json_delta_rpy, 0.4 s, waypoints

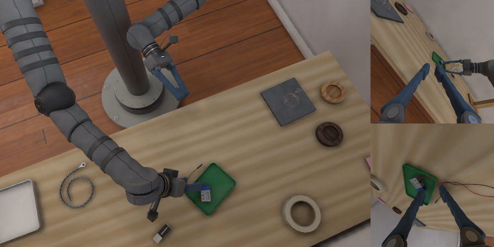R 712 -282 33, 29 40 -87, -82 -36 -44, 40. L 492 -86 103, 95 -19 -25, 1 -79 62, 15. Camera 771 -350 914, -23 23 -95, 73 68 -2

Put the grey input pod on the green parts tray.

{"right": {"position": {"x": -4.9, "y": 2.3, "z": -6.6}, "rotation": {"roll": -0.1, "pitch": 0.0, "yaw": 0.0}}, "left": {"rotation": {"roll": 0.0, "pitch": 0.0, "yaw": -0.1}}}
